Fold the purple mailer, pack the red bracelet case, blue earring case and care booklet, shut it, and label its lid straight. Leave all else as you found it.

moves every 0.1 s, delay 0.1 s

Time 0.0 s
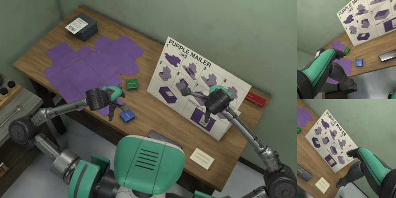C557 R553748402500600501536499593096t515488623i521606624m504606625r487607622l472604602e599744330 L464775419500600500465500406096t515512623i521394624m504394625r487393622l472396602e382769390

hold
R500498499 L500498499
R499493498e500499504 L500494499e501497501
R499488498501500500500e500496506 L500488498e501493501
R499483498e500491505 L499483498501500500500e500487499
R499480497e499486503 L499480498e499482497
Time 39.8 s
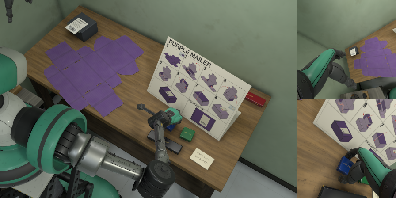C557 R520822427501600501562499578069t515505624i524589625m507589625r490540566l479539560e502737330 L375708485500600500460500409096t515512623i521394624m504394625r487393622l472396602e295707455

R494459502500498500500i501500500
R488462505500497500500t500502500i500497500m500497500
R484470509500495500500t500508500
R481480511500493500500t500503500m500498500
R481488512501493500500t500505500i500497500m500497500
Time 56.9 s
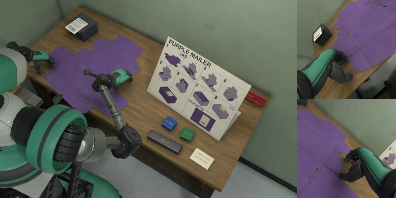C557 R464821482512598517555479581047t516515625i521577625m504577625r488577622l472580609e476766375 L366823502493600494428491431045t515483624i521422625m504423625r488423622l472421609e291750436

R511502502500494499500 L506500483499494501500i500501500
R511501502500495500500t498501500 L506500483499495501500
R511501502501495500500t498501500 L507500482500495500500
R511501503501494500500 L506501483500494500500
R510501502500494500500 L506500483500494500500m499500500
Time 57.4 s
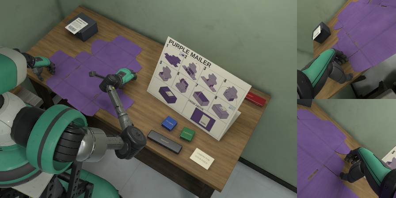C557 R468821484510598518546479586045t515517624i521577625m504577625r488577622l472580609e480764374 L369823493494600493436491424045t515483624i521423625m505423625r488423622l472421609e289751432

R510501502500494499500 L507500483499494500500
R510501502500494499500 L508500483499495500500
R509501503500494500500 L508500483500495500500
R509501503500495500500 L507501483500494500500
R509501502501495500500 L508501483499494500500
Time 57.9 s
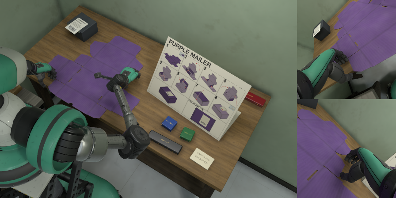C557 R473821485508598519537480591045t514517624i521577625m504577625r488577622l472580609e484761373 L372823484495600492444491417044t515483624i521423625m504423625r488423622l472421609e288753429

R508501502501494500500t500500501 L508500483499495501500e503505496
R508501502500494500500 L508500483500495501500m501500500e503505496
L505500490500497500500i501500501
R503502501t499499500
L500500501
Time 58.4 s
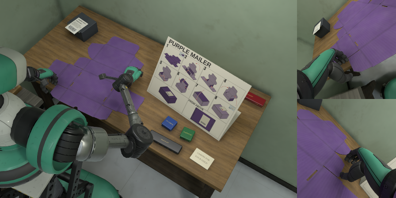C557 R476821486506598519529480593044t515518625i521577625m504577625r488577622l472580609e486759373 L376823477495600491451490413044t515483624i521424626m504423625r488423622l472421609e289756426

Li500499500
L501501500
R502502502500498500500 L502501497500499500500
R502502504500497500500 L502501495500497500500
R503502505501497500500 L503501494499497500500
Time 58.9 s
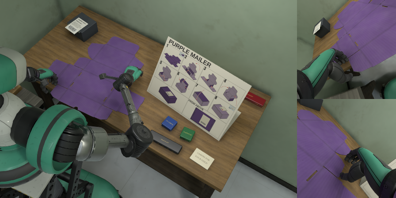C557 R476821487506598519528480594046t515516625i521577625m504577625r488577622l472580609e486758373 L376823476496600492452491413044t515483624i521424626m504423625r488423622l472421609e289756426

R502502506501497500500 L503501494499497501500i500499499
R503502506500497499500 L503501494500497501500
R502502506500497499500t500502499 L503501494500497500500
R502502504501498500500t501502499 L502500497
Lm499500500
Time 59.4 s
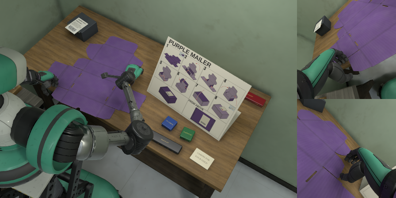C557 R477821489505598520523480595047t514515624i521577625m504577625r488577622l472580609e487757376 L377823473496600491458490410045t515483624i521422625m504423625r488423622l472421609e290758424

Rt501503500
Li500500501
R500499500i500498500m500498500r500498500l500497500 L500498501t500498500i500502501m500502500r500502500l500503500
R501490499500500500500t501505500i500497500m500499500 L499487503t501496500m500501500
R503479499499501500500t501515498i500492499m500496500r500496500l500495500 L499477507t501485498i500507499m501504499r500504500l500504500
R504477497498502500500t502528493i500485497m500492499 L502478516501499500500t502472493i500514497m501508498
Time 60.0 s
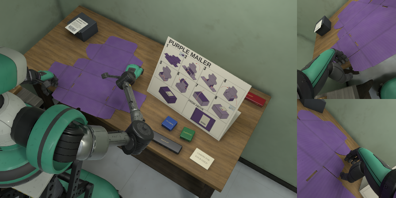C557 R477820489505598520522480595042t515519624i521575625m504576625r488576622l472578609e487757375 L377821473496600491457490410042t515481624i521424626m504424625r488424622l472423609e290758424

R502484495497503501500t500498500i500499500m500499500l500497500 L507485525501499499500t500501501i500502500m500501501l500503500
R502489494496504501500t499492503i500502502m500497501r500496500l500497500 L510490532502500499500t499508502i500497501m500500501r500503500l500503500
R501491495496504502500t500497502i500500501m500499500r500494500l500495500 L511492534502500499500t500501501i500502500m500501500r500505500l500505500
R502493495496504502500t500498501i500499500m500499500r500498500l500497500e505494501 L511492534502500499500t500501501i500501500m500502500r500502500l500503500
R501493494495504501500t500502501i500496500m500495500r500495500l501495500 L511492535503499499500t500499500i500504500m500504500r500505500l500505500
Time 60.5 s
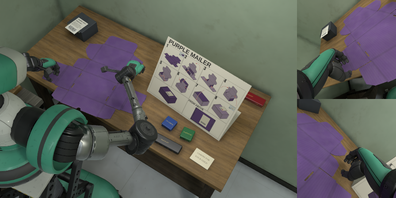C557 R478811486504599514528485595027t515527624i521568626m504571625r488570622l472572609e490754374 L381813487497600493458493410027t515472624i521430625m504429625r488430622l472428609e295759430

R502493493495504501500m500496500 L511493534503499499500t499501501i500503501m500504501
R501493493495504502500t500504500i500495500m500495500r500494500l500495500 L511493534503500499500t500497500m500504500r500505500l501505500
R502493494496504502500m500495500 L511492534503500499500i500505500m500505500r500504500
R502493494496504501500t500505500i500495500r500495500l500496500 L511492535t500497500i500506500m500505500r500505500l500505500
R502493494495505501500m500495500 L511493535502499499500t500497500m500505500
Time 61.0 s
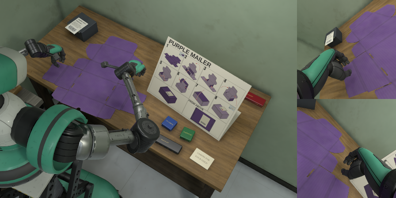C557 R479808483502600506536494593018t515531624i521562625m504564625r488563622l472565609e492751374 L387809505499600497459497409018t515469624i521436626m504435625r488436622l473435609e306760438

R501494494495504502500t500509497i500495498m500498499 L510493532503499498500i500502499m500501499
R500496497497502501500t502520492i500489496m500494498l500499500 L506495519t501485495i500509497m500504498
Rt500499500i500501500m500499500 L502498506t500498500i500502500m500501500
Rt499492503m500500501 Lt501490497i500506499m500503500
Lt502484493i499509496m500505498
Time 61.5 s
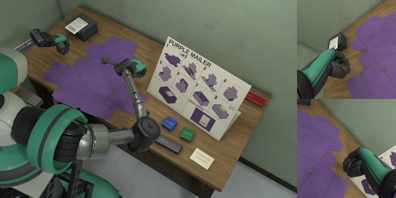C557 R480805480500600500541500591000t516543621i521555624m504558624r488560622l472562609e493750375 L391807518500600500459500409001t516459622i521445624m504440624r488440622l472438609e314760443

R500503500 L500502501t499506502i500496501m500500501
R500518503500501500500 L505517503
R500533505 L509532505500500501500
R500536505500501500500 L509536504
R500530503 L507530503e512504500
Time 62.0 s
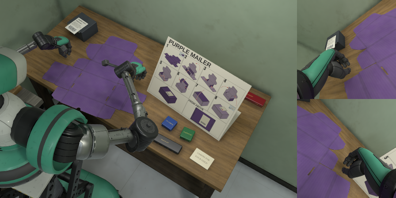C557 R480813481500600500542500591010t515534624i521559625m504559625r488559622l472562609e490753377 L393814519500600500459500409008t515464624i521441625m504441625r488440622l472438609e318762442

R500521502 L504522501
R499515500 L501514500
L500508499
R500504499
Lt501501500
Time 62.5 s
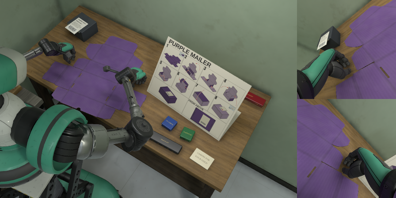C557 R479822483500600500542500591009t514535624i521559625m504559625r488559622l472562609e486756378 L395824520500600500459500409009t514465624i521441625m504441626r488440622l472438609e322763442

hold
R500503500t502499500i501500501 L501503500
R497502501 L503502498
R494500502t502499501 L506501497i500499500
R492500503 L508501496t502501501
R492501504t499500500i500502500 L508501496
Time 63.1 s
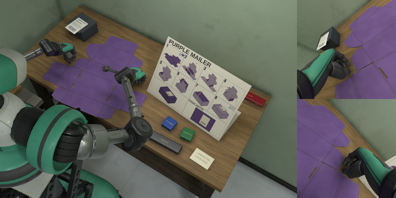C557 R478822483500600500542500591010t516534624i521558625m504559625r488559622l472562609e486756379 L396824520500600500459500409009t514465624i521441625m504441625r488440622l472438609e322764442

R494501502 L505501497
L503501498
Ri500502501
hold
R498500501 L503500498t502502500i501500500
R498495501 L503496498
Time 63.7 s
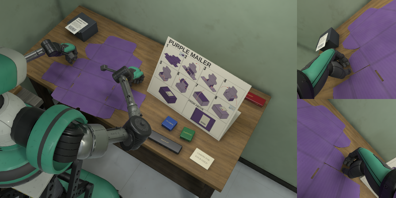C557 R476822484501600500542500591010t515534624i520559625m504559625r488559622l472562609e485756380 L397824519499600500460500408010t515465625i520441625m504441626r488440622l472438609e324764442

R497490501i501502500 L504490498
R495485503e504494502 L505485497t500499500
R493483503e504493503 L506484496t499499500
R493488502 L506489497500501499500
hold
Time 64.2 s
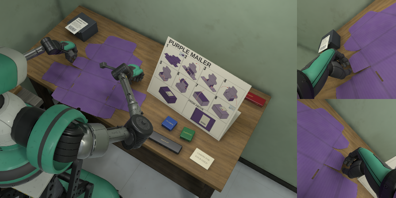C557 R476817484501600500543500590011t515534624i520560625m504559625r488559622l472562609e486754380 L398819519499600501460500408010t516466625i521441625m504441626r488440622l472438609e323763443

Ri502500500 L503499498
Li501500501
hold
R495498502 L504499497500502500500
R489492505500494501500i501500501 L510492495500506500500i502499500
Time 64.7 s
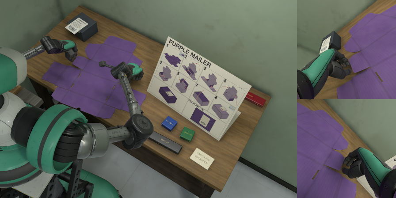C557 R476816484501600500543500590011t515534624i521560625m504559625r488559622l472562609e487754380 L399818519499600501460500408010t515466625i521442626m504441626r488440622l472438609e323763443

R482486508500488501500i501500501 L518486492499511499500
R476488510501484502500 L523488488499516499500i502498500
R473496509500481502500 L525497486499518499500
R471505508499480502500 L524505484498519500500i502496501
R472512506498481501500i502505502 L522512484497519501500
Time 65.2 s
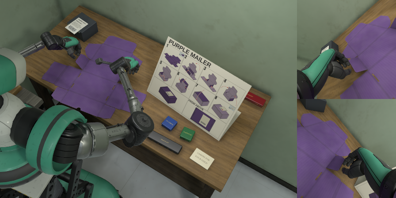C557 R470808488501600502524498597008t515534624i521556625m504559625r488559622l472562609e487751382 L405810517500600503443503418009t515466625i521443624m504441626r488440622l472438609e323760445

R475518504497481501500i502506502 L519518485497519502500i501495502
R479522503496481500500i502507502 L516522487497519503500
R483526503496482500500i501506502 L514525488498519503500
R488527503497483499500 L511527492498518503500i500501501
R484515509500484500500i499500500 L516516494499516501500i499501501
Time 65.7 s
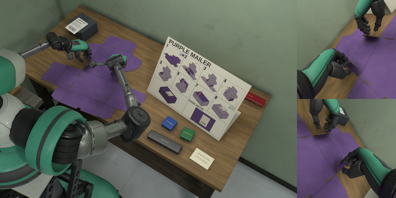C557 R458812491500600500491500600012t515534624i523562626m504559625r488559622l472562609e484751387 L416813509500600501419501442012t515466625i522438626m504441626r488440622l472438609e328760447

R485513506500486500500i499500500 L515513493500513500500i499500501
R489513503500491500500i499499500 L510513494501508500500i499500500
R494510501t500499500i499500500m500501500r500501500l500501500 L505511496500504500500m500499500r500499500l500499500
R499496500500499500500 L501496499
R502481499t500498500i500502500m500502500r500502500l500502500e510491498 L498481500t500501500i500498500m500498500r500499500l500498500
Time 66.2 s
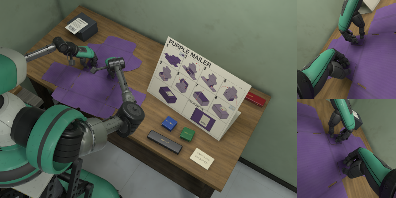C557 R451819495500600500471500596011t515534624i521560626m504559625r488560622l472562609e479752392 L422821507500600501409500459011t515466625i521440626m504440626r488440622l472438609e334760448

R504471498 L496472502r500499500
R504470497t500498500i500503499m500502500r500502500l500502500 L495470501t500502500i500497500
R504471497 L495470500i500498500m500499500r500498500l500498500
R503472498i500501500 L495472500
R502483498i500499500 L498483500
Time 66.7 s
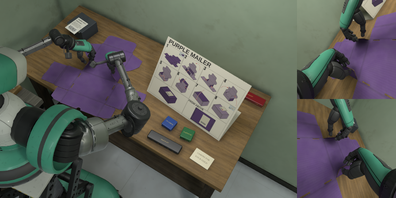C557 R453806494500600501470500596016t514531624i521563625m504562625r488562622l472565609e485747390 L420808507500600501409500459015t515468625i521437626m504438626r488438622l472436609e330757450

L499494501
R501500500i500499500
L500500500
hold
hold
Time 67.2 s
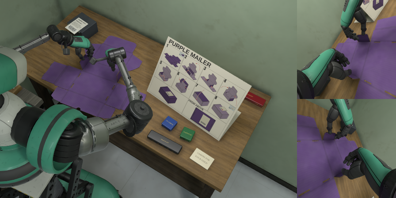C557 R454802493500600500470500596016t515531624i521562625m504562625r488563622l472565609e486746390 L420804508500600500409500459016t515468625i521437626m504438626r488437622l472435609e329756451

R499500480500508500500t501501500r500499500l500499500 L485501487500492500500i500502500m500501500r500501500l500501500
R499501459500516500500t501506499i500497500m500499500l500498500 L469502475500484500500t500499500r500502500l500502500
R500503449500519500500t500502500i500498500m500498500 L460503468500481500500e451505480
R500505449500519500500t500506498i500497499r500499500 L460503467500481500500t500498499i500502499r500502500l501502500
R503510449500518500500t500499500i500499500 L459509469500481500500t500499500m500501500
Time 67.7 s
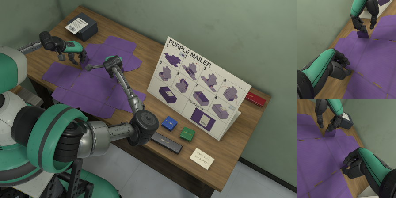C557 R454803480500600500488500599011t515535624i521560625m504561625r488562622l472563609e492748378 L409804499500600501418500443014t515468625i521439626m504439626r488438622l472436609e315758445

R506515450500518500500t500502500i500498500r500499500l500499500 L458515471499481500500t500499500l500501500
R508518451499518500500t500497501i500501500m500499500 L457519472499481500500
R508520451499518500500t500502500i500498500m500498500e507501465 L457520472499482501500
R508520450499517500500t500499500i500501500m500499500e506498466 L456521472500482501500m500501500
R508520452499516499500e503499468 L458522473500483500500
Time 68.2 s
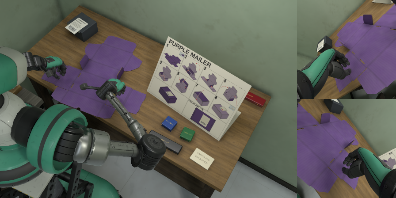C557 R457811453500600501522499598009t515535624i521559625m504560625r488561622l472562609e497751357 L387812484500600501441501419011t515466624i521441625m504440626r488440622l472438609e294757431

R505521464500513499500t500498501e499501477 L468522478500486500500
R501522478500509500500 L479522484499490501500
R498517491 L493518491
R494511500499501500500 L503513495
R491505504 L509506496
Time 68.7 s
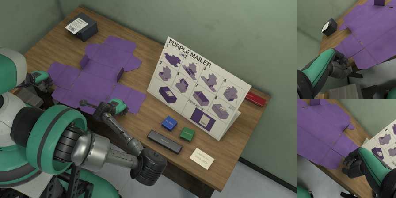C557 R458821437500600501541499591010t515534625i521560625m504559625r488561622l472562609e497752346 L373822474500600501460501408011t515466625i521441625m504441626r488440622l472438609e285755421

R491502504 L510501496
R494500502
L502500499
hold
hold
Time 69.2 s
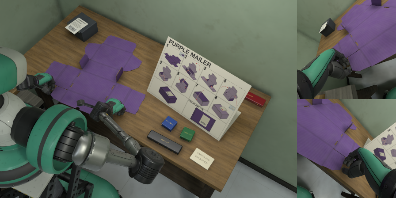C557 R455823438500600500541500591010t515534625i521559625m504559625r488561622l472562609e495755348 L376824472499600501460500408010t515466625i521441625m504441626r488440622l472438609e288758420

R497499501i501500501 L502500498i501499501
R496500502 L503500498
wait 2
L503501498
hold
R496499501i501502500 L503500498
R495494501 L503495498
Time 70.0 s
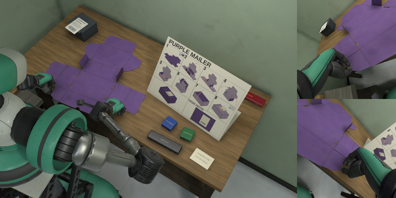C557 R456823439501600500542500591010t515534625i520558625m504559625r488561622l472562609e495755349 L376824472499600501461500408010t515466625i521442625m504441626r488440622l472438609e288759420

R495489501i502502500 L504490497i501498501
R494484502i502502501 L505485497
R493484503 L507484496
R493489503 L506489497i502498500
hold
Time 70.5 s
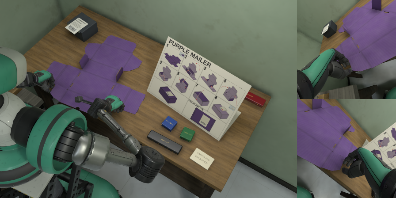C557 R455817439501600500542500591010t515534625i521559625m504559625r488561622l472562609e496754349 L377818472499600501461500408010t515466625i520441626m504441626r488440622l472438609e288758421

hold
hold
R489492504500493501500i501503500 L511492495500506499500
R482486507500488501500 L518486492500512499500
R477488510500484502500i501504501 L523488489499516499500
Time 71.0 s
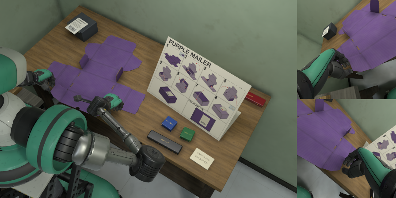C557 R453814440502600500537499593010t515534625i521558624m504559625r488561622l472562609e496753350 L379815472499600502456501410010t515466625i521443625m504441626r488440622l472438609e288757422

R476495510500482502500 L523496489498518499500
R475502509499480502500i502507503 L523503488497519500500i502494502
R481503511499481500500i501503501 L520502494500519500500
R482502510500482501500i499499500 L519502494500518500500
R482503509500482501500i499498499e500497513 L519504493500518500500i500499500
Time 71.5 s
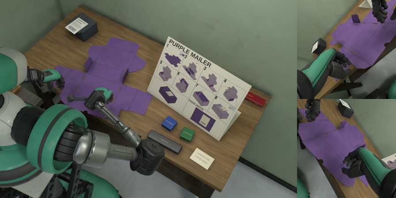C557 R442812446501600500505500600012t515534625i522562626m504559625r488561622l472562609e496753355 L390813467499600501430500429011t515466625i522439626m504441626r488440622l472438609e291757426

R484506508500482500500e500497514 L519505493500518499500i499500500
R484508509501483500500i500499500 L518508494500517499500
R485513508500485501500 L517512495500515500500i499500500
R486515507500487501500 L515515495500513500500
R491515505500492500500 L510515496500509500500
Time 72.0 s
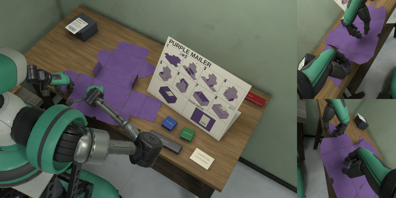C557 R433817450500600500475500597011t515534625i521560626m504559625r488561622l472562609e495753362 L399818464499600501412500453011t515466624i521440625m504441626r488440622l472438609e296759431

R495511502500496500500t500499500m500501500l500501500 L506511497m500499500l500499500
R499495500 L501495499
R502479498t500499500i500502500m500502500r500501500l500502500 L497480500t500502500i500499500m500498500r500498500l500498500
R504471498t500499500 L495471501
R504471497t500498500i500502500m500502500r500502500 L495471501t500502500i500498500m500498500
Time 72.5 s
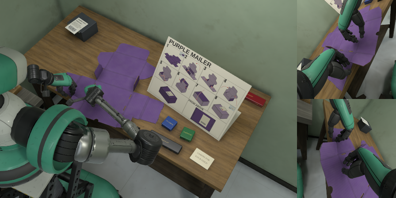C557 R432814451500600500469500595013t515533625i521561626m504561625r488561622l472564609e494753364 L401816463500600501409500458013t515467624i521439625m504439626r488439622l472436609e298759433

R503471497l500501500 L495471501i500499500
R504473498 L496473501
R502482499 L498483501
L499494500499501500500
hold
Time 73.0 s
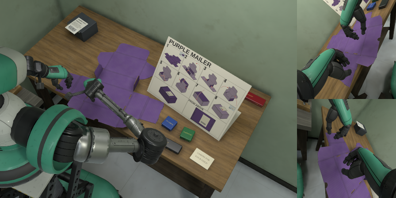C557 R433802449500600500469500595016t515531625i521562626m504562625r488563622l472565609e498748363 L399804464500600501409500458016t515468624i521438625m504438626r488438622l472436609e295754435

L500500500500500500500
hold
hold
R519501489500507500500t500501500m500499500l500499500 L498503497500492500500m500501500e499502497
R538502478500513500500t500502500i500499500r500499500 L496506495500484500500t500499500i500501500l500501500
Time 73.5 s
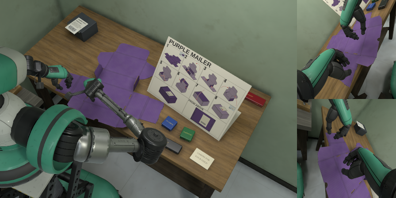C557 R434802449500600500470500595016t515531625i521562626m504562625r488563622l472565609e498748363 L399804464500600501410500457016t515468624i521438625m504438626r488438622l472436609e294754435

R546502472500516500500e517477459 L496508493500481500500
R546501473500516500500r500498500l500499500 L497508492500480500500r500501500
R546502473500516500500i500499500m500499500 L496508493500480500500i500501500m500501500
R545503474500516500500t500501500i500498500m500498500l500498500 L496508494500481500500t500499500r500501500l500501500
R545503474500517500500 L496508494500481500500i500501500m500501500
